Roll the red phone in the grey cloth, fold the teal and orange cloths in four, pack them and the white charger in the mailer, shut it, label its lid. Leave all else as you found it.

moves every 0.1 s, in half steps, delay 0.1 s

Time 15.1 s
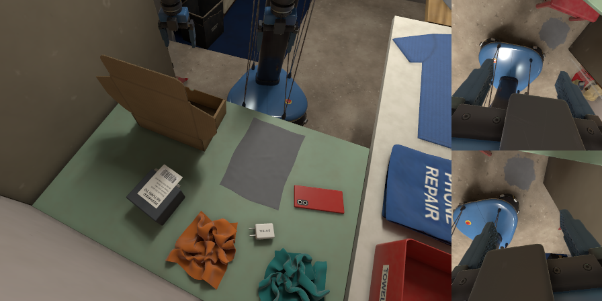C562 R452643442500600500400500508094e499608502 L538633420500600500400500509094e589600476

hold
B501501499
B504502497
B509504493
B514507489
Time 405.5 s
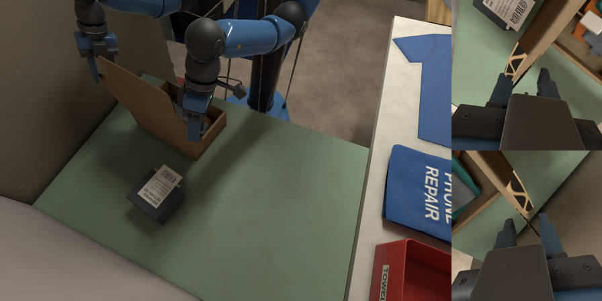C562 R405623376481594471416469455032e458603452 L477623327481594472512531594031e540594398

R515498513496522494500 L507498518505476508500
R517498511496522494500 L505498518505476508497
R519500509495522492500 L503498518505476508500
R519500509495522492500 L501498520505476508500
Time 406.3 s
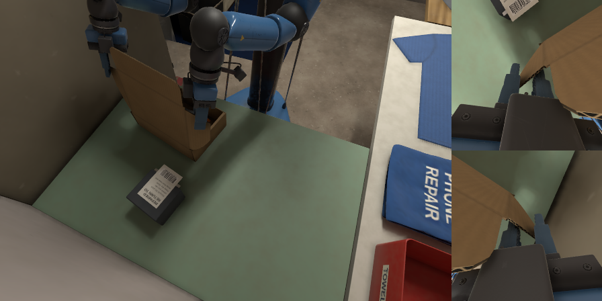C562 R412622380481594472403477489025e462605455 L478622335481594471474523594022e543598403

R520498499494526492500 L491500519505474508500
R520500499495524492500 L491500519505476508500
R518500497497518492500 L491500515504482506500
R514500497498514494500 L493500510504486504500
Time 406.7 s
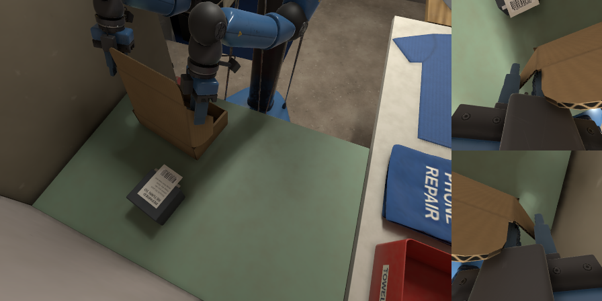C562 R416622380481594471402482506025e463606456 L477622338480594471459519589022e543599405

L494502506
L496502504
L498502504500500500503
hold
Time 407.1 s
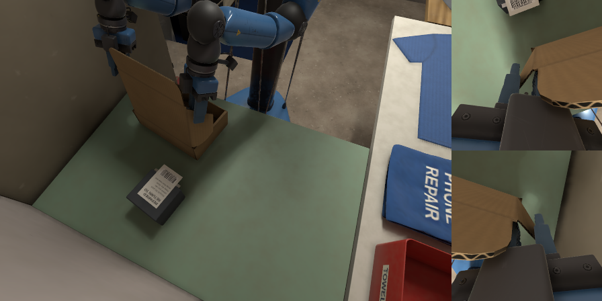C562 R417622380481594471402483511025e464606456 L477622339480594471454517587022e542599405

hold
hold
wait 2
R504502500498504500500 L498502504502496502500
R508504501496512498500 L499504508502490504500
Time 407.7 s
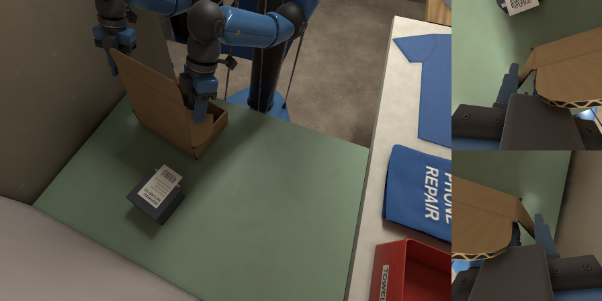C562 R417622380481594471402483511025e464606457 L477622339480594471453517587026e542599406

R512506501494518496500 L497506512502484506500
R514508501492520497500 L497508512503480508500
R514508499492522497500 L495508514503478510497
R514508497492524495500 L493508512503478510500
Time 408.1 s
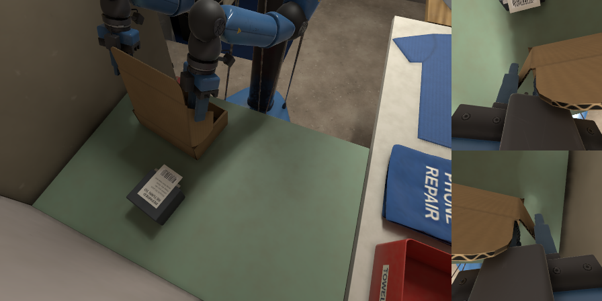C562 R419622381478593469404486525025e466608459 L477622341479593469441513580026e544600408

R514506493490524493500 L489506511503478510500
R513506491490524493500 L489506511503476512500
R511506491490524493500 L487508509503476512500
R511506489490522493500 L486508507503476512500
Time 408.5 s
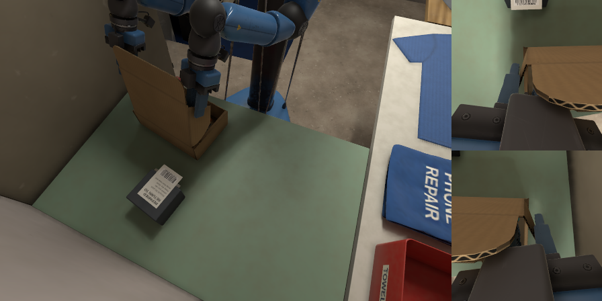C562 R422623380476591466410493544025e468608461 L475622344477591466427507568023e544601410

R511506487490522493500 L486506507503478512500
R509506485490524493500 L484508507505478512500
R507506488491524491500 L484506505505476512500
R505506488491522491500 L484506505507478510500
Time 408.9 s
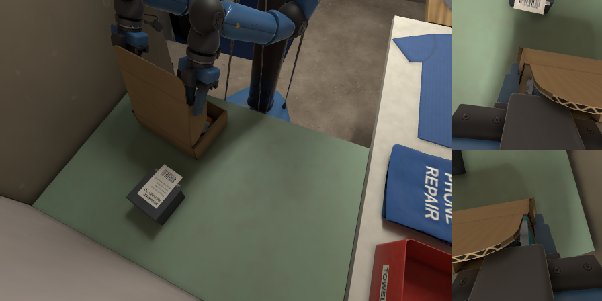C562 R424622379475590464418500558025e470609462 L473623345476590464417500556024e544602411

R505508488491522491500 L484508503507478510500
R505508488493522490500 L486506501507476510500
R503508488493524488500 L488504501507476510500
R501506488493522490500 L488502499507478510500
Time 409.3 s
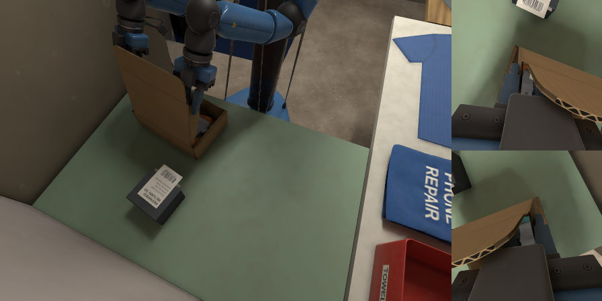C562 R425623377474590464430509571025e470609462 L471623346476590463408491539023e544602412

R501502492495518492500 L490502501506484508500
R502500494496512494500 L492502503504490506500
L496502502502494504500
hold
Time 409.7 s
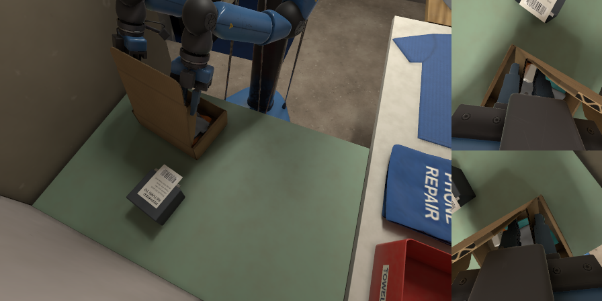C562 R426623375475590464442516580024e470609461 L470623345476590464405485526023e543601411

hold
hold
hold
R498500502500494502500 L500500500500508498500
R496500504502488504500 L502500500498514496500
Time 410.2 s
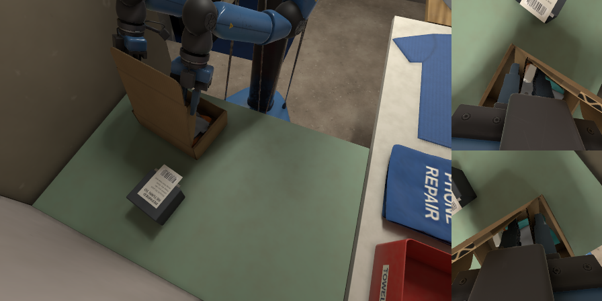C562 R426623376475590463441515579024e470609461 L470623345475590464405485526023e543601411

R494500506504482506500 L506500500496520494500
R495500508507478510500 L508502499493524490500
R495500510507476510500 L510502497493524490500
R495500510507476510500 L512500497493524490500
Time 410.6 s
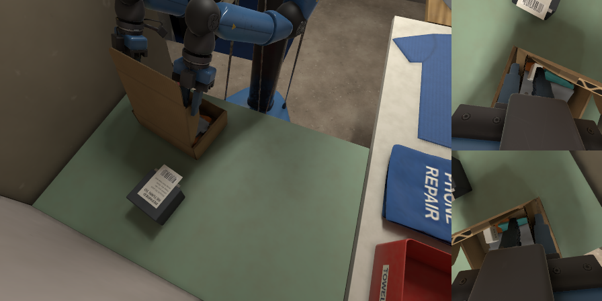C562 R424623377475590463428508569024e470609462 L471623345475590464410492542023e544602412

R495500510507476510500 L512500497493526490500
R495500508507476510500 L510500497493524490500
R494500506505482508500 L508500499494518492500
R496498506502488506500 L506500500496512496500
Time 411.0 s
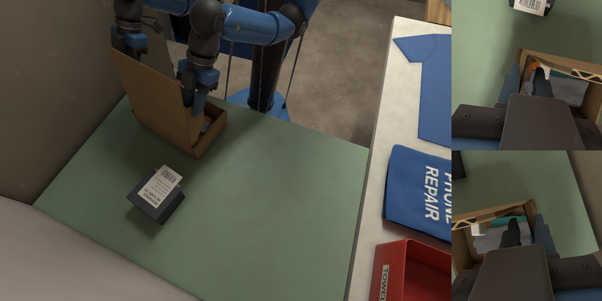C562 R423624379475590463417500556024e470609463 L474624344475590464418500557023e545602412

R498498504 L504500500498506498500
hold
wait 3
R504500498500502498505 L496498504502498502506
R508500497500504498500 L495498508502494502500
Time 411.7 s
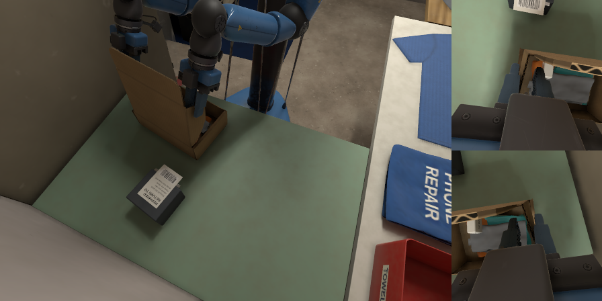C562 R423623380475589463416499554024e470609463 L474624344475590464419501559023e546603412

R512500495498508496500 L493500510502492502500
R514500495498510496500 L491500511504490504500
R516502495498510496500 L491500513504488504500
R516500495498510494500 L491498513502488504500
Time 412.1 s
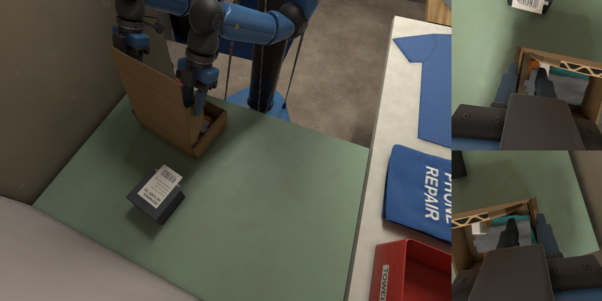C562 R425624378475590464420502559030e471609463 L472624346475590464416498554029e545602412

R516500495498510494500 L489498513502490504500
R516500493498508496500 L489498513502492504500
R518500493498506496500 L487498515502494504500
R520500493498504496500 L487498515502496504500
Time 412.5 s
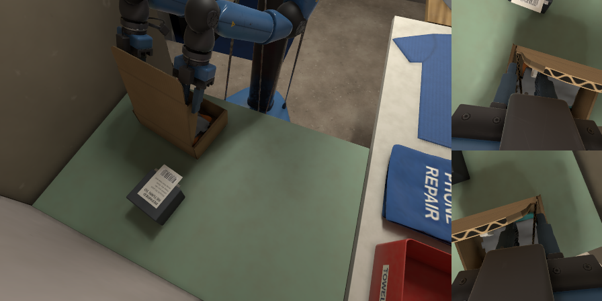C562 R428624377475590464424505565030e471609463 L470624349476590464412495547030e544602413

R520500493500504498500 L487498515502496504500
R516500493500504498500 L487500513502496502500
R514500493498502496500 L489500511
R508500497498502498500 L492500506500498502500
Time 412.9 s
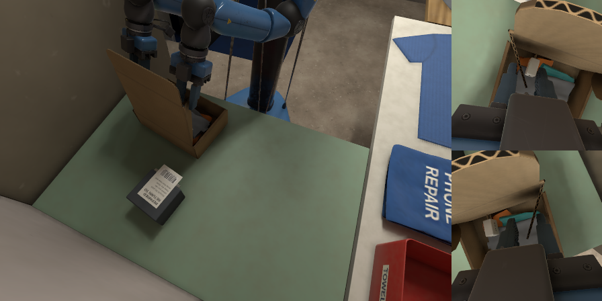C562 R431624376475590464427507568030e472609462 L468623351476590464410493543029e543602414

hold
R502498500
hold
hold
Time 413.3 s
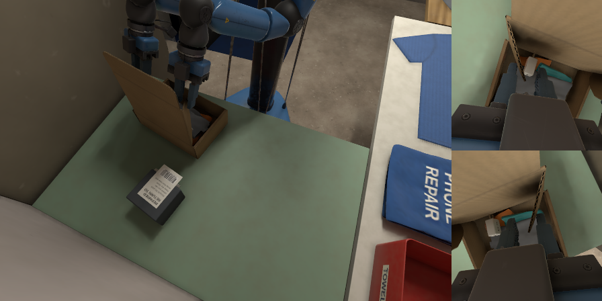C562 R432624376475590464427507568030e472609462 L467624352475590464410492542029e543602414

R502500498
hold
hold
hold
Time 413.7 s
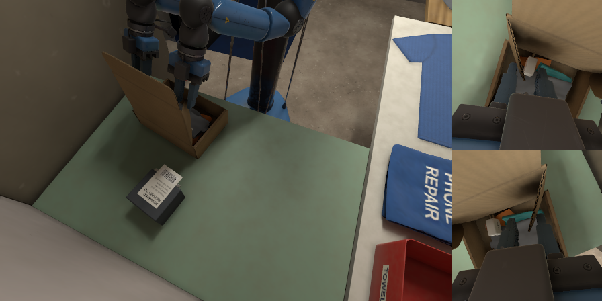C562 R432624376475590464427507568030e472609462 L467623352475590464410492543029e543602414

hold
R496500504500498500500 L504500500500502500500
R492500506 L508500495500504498500
R489500511502496500500 L514500493500504498500
R485500513502494502500 L517500489498506498500
R485500513500494502500 L517502489498506498500
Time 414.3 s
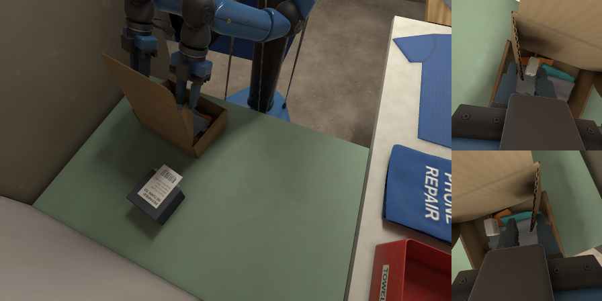C562 R430624377476590464426506567029e472609463 L469623351475590464411494545029e544603414

R485500513502494502500 L517500489498506498500
R483500513502490504500 L517498489498510496500
R485500513502488504500 L517498489498512496500
R485498513504486506500 L519500491498514494500
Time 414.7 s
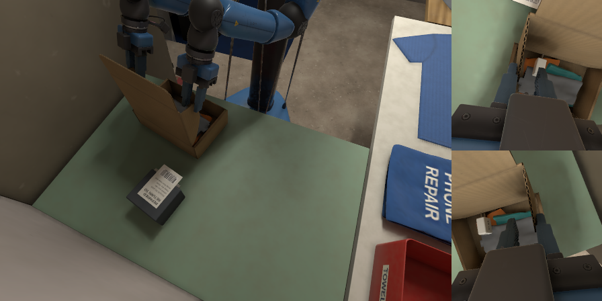C562 R427624380476590463421504562029e471610465 L473623348475590464414496551029e546603414

R485496513504486506500 L519498491496514494500
R487496511502490504500 L516498493496510496500
R491498509502494504500 L510498495498506498500
L504498498500504498500
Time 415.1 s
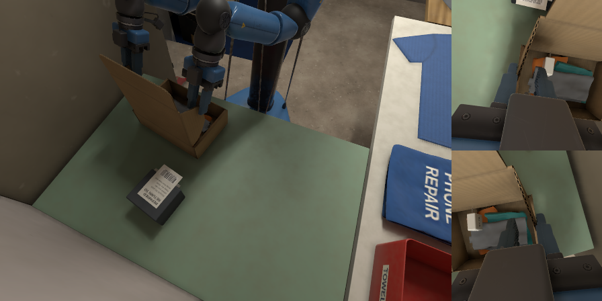C562 R423623383476590464416500555029e470610465 L477623346475590464419501558029e548604413

R500500500500498500500
hold
R500500500
hold
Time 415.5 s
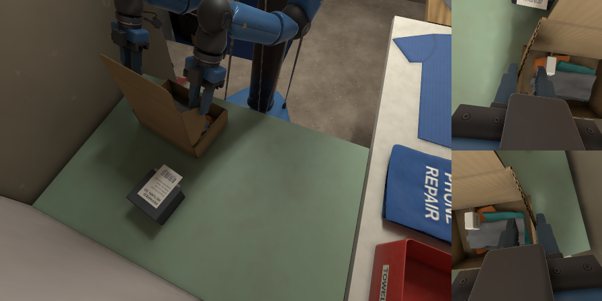C562 R423623383476590463415499553029e470610466 L477623346475590464419501559029e548604413

hold
R500498496502502498500 L498500498502498498500
R497498492506506498500 L494498494506496498500
R495496488508508495500 L490496493508492495500
R495496486510508493500 L487496491510490493500
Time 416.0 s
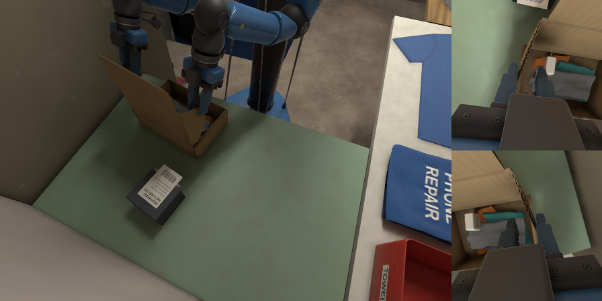C562 R423623382477592468417499556029e469609462 L476623345478592467417501556029e545602411

R495496484509508491500 L487496489510492493500
R495496484509508491500 L487494489510492493500
R495494484510510493500 L487494491512490493500
R495494486510510493500 L488494493510490495500
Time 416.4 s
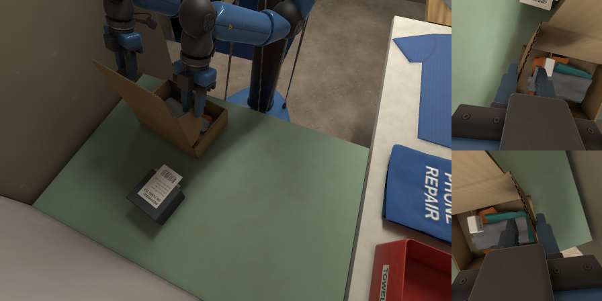C562 R422622379480595475421499561029e466606456 L474622343484595472414501551029e540598407

R497494490508506494500 L492496493508494495500
R497496492506504496500 L494496496506496496500
L496496498
hold
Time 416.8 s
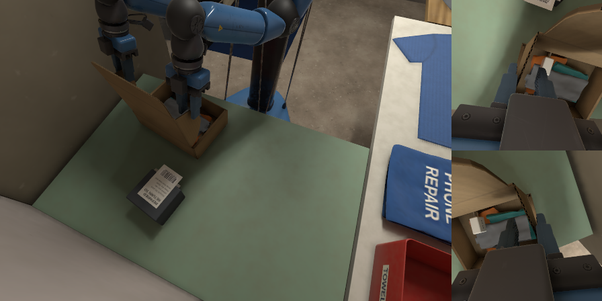C562 R421621376483597481424499565029e463603450 L472621342489597477412501547029e535594403

hold
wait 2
R500500500500500500496 L500500500500500500496
hold
hold
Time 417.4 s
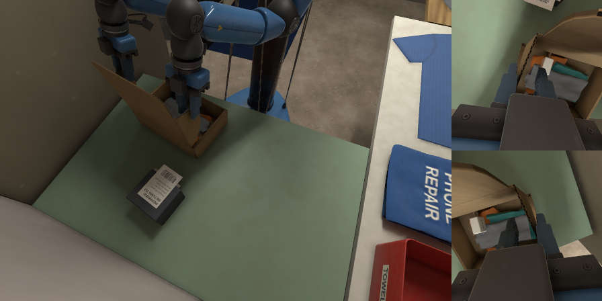C562 R421621376482597481424499565029e463603450 L472621342489597476412501547029e536594403

hold
R500498500500500500496 L500498500500500500496
hold
R500500500500500500496 L500500500500500500496
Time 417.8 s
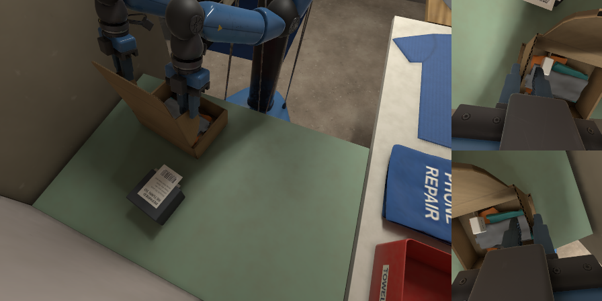C562 R421621376483597481424499565022e463603450 L472621342489597477412501547021e535594403

hold
R502500500500500500496 L500500500500500500496
hold
R500498500500500500497 L500498500500500500497
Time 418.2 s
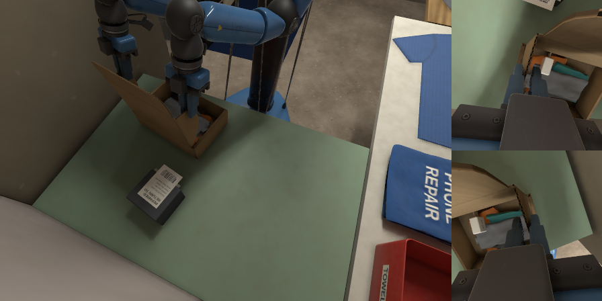C562 R421621376482597481424499565014e463603450 L472621342489597477412501547013e535594403

hold
R500500500500500500497 L500500500500500502497
hold
R500500500500500500497 L500500500500500500497
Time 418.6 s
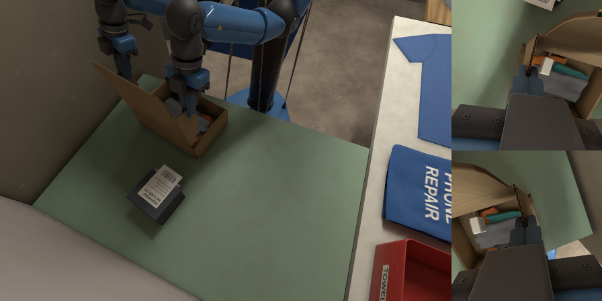C562 R421621376482597481424499565005e463603450 L472621342488597477412501547005e536594403

hold
hold
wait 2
R500500502500502500506 L500500500500498500506
hold
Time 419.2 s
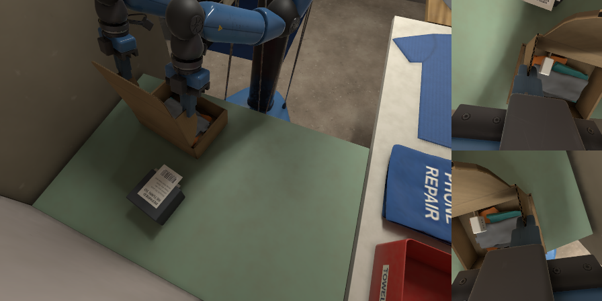C562 R421621376483597481423499564002e463603450 L472621342489597476412501548002e536594403

hold
hold
hold
hold
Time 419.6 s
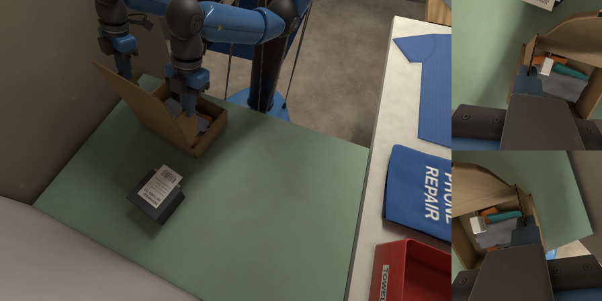C562 R421621376483597481424499565002e463603450 L472621342489596476412501547002e536594403

hold
R502500506496502502500 L504500506496500502500
R505502510490502507500 L509502509492500506500
R509504515487500509500 L513504515489500509500
R511504519485500511500 L515504519487498511500
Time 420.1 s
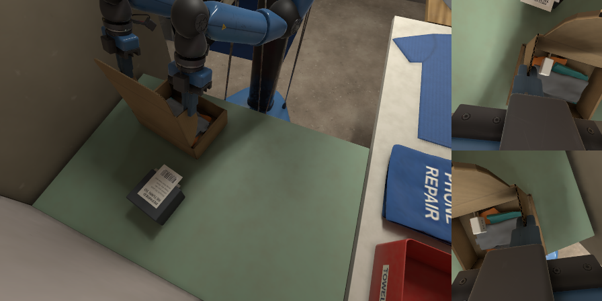C562 R422622378479595475423500564002e466606455 L473622343484594471412500548002e539598407

R511506521483502511500 L515506521485498511500
R511508521483502513500 L515506519485498511500
R511510519483502513500 L515508519485498513500
R511510519481502513500 L513508519483498513500
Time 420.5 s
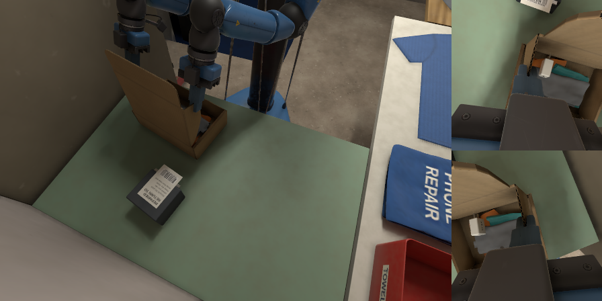C562 R425624382471589464423501564002e472610467 L476624348477589460412498548002e548604415

R511510519481502513500 L513510517483498513500
R511510519483502511500 L513510517483500511500
R511512519483502511500 L513512519485498511500
R511514519483502511500 L513512517485498513500
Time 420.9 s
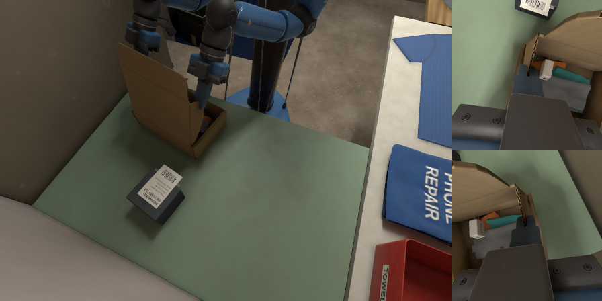C562 R427626386464581454423503564002e477612477 L478626351470581450413498548002e555608422

R511514517483502513500 L513514515483500513500
R511514517483502513500 L513514515483498513500
R511516517483502511500 L513516517485498513500
R511516515483500511500 L513516515485500511500
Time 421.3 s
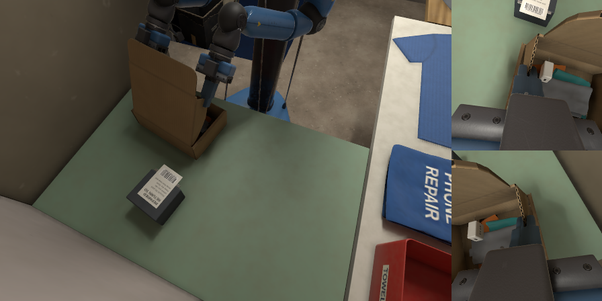C562 R430630390457570443423504564002e485612494 L481630355463570439413495549002e568612432

R507514512485502509500 L509512511487500511500
R505510510490502507500 L506510508491498509500
hold
R500502502498500500500
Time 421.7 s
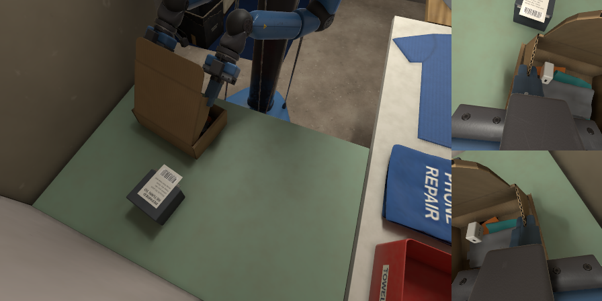C562 R432632392453563438423505563002e487611501 L482632357459563434413495549002e573612435

hold
hold
hold
R500502502496502502500 L502500502498500502500
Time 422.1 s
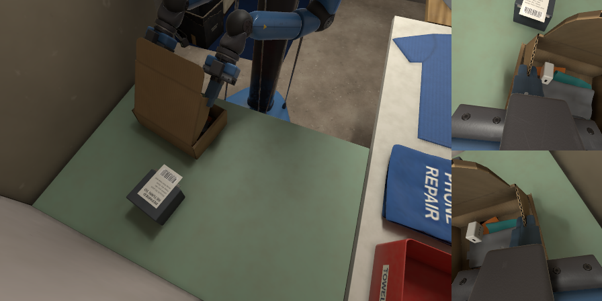C562 R432632392454563438422505563002e487611501 L482632357459563434413495549002e574612435

R502504504494502502500 L504504504494498504500
R502508506490504505500 L504508506492498506500
R505512508488504507500 L506510506491498509500
R505512510488502507500 L506512506491498509500
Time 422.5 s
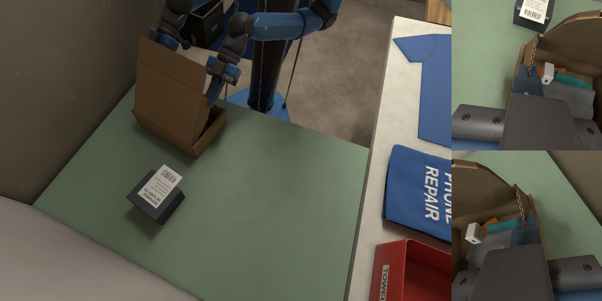C562 R432633393450557435423506564002e488610506 L483633358457557430413494549002e577613438

R505512510488502507500 L506512508491498509500
R505514510488502507500 L508512507489498509500
R505514508488502507500 L508514507489498509500
R503514508488502507500 L506514506491498509500
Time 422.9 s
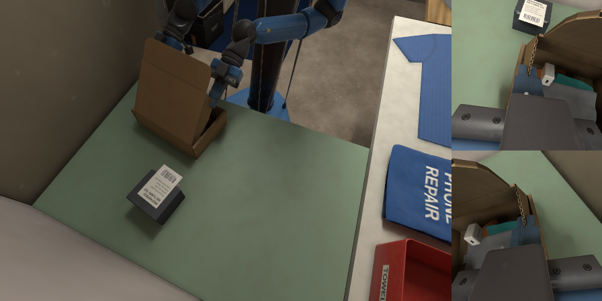C562 R433636394448550431423507563003e490609510 L484636360454550426413494549002e581613440

R503514510488502507500 L506514506491500509500
R503514510488502507500 L506514506491500509500
R503514508488502507500 L506514506491498509500
R503516508488502507500 L506514506491498509500
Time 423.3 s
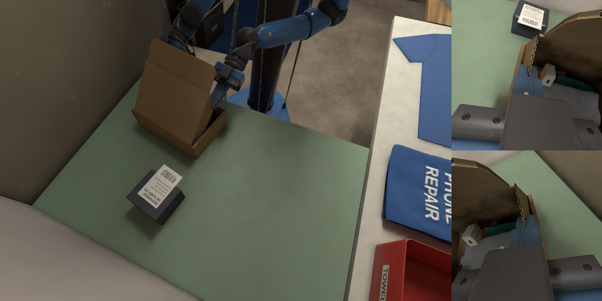C562 R434639396445539426422508562003e490607515 L485639361451540422414493550002e586612442

R503516508488502507500 L506516506491498509500
R502516506488502507500 L506514504489498509500
R502516506488502507500 L506516504489498509500
R501516508488502507500 L504516504491498509500
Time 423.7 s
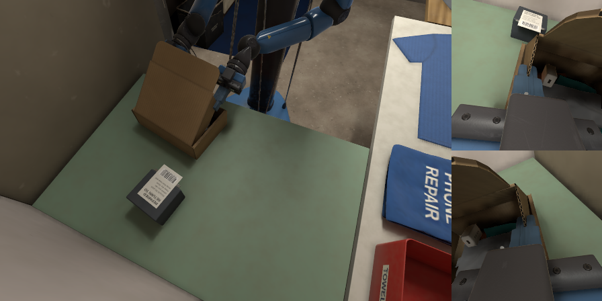C562 R435642397443531424422508562003e490607517 L486642362450532419414492551002e587612442

R502516506490502507500 L504516504491500509500
R502516506488502507500 L506516504489500509500
R502516504488502505500 L504514504489498509500
R500512504490500505500 L502512504493498508500
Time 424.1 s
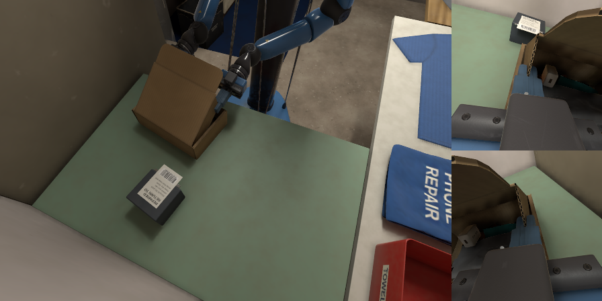C562 R436646398441520422421509561002e489607517 L487646364448521417415492551002e588612442

R500508502 L502508502494500506500
R500504502496502500500
R500502502498502500500
hold
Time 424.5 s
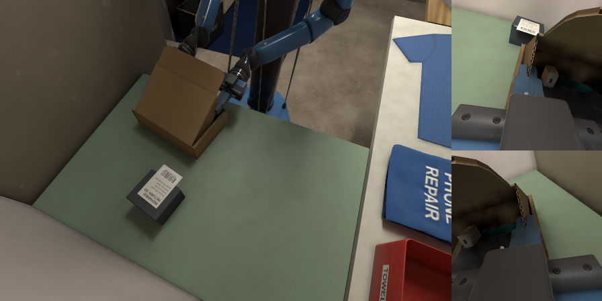C562 R436647398441517421421509561002e489607516 L487647364447518417415491552002e588612442

hold
hold
R500498500500500500532
hold
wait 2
